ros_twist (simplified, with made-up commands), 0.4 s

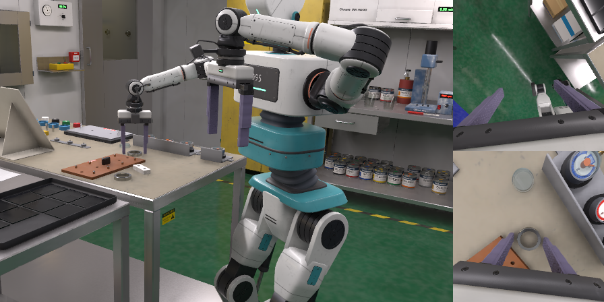R 301 -610 19, 0 0 -100, -96 28 0, 74. L 382 219 271, 0 0 -100, 0 -100 0, 128. Base. Camera 952 1119 512, -52 -82 -25, -85 52 5

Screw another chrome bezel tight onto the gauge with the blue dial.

right_twist: {linear: {x: -0.003, y: -0.002, z: -0.012}, angular: {x: 0.00, y: 0.02, z: 0.00}}
right_gripper: {position: 0.049}
left_twist: {linear: {x: 0.000, y: 0.000, z: 0.000}, angular: {x: 0.00, y: 0.00, z: 0.00}}
left_gripper: {position: 0.128}
cmd_vel: {linear: {x: 0.000, y: 0.000}, angular: {z: 0.000}}
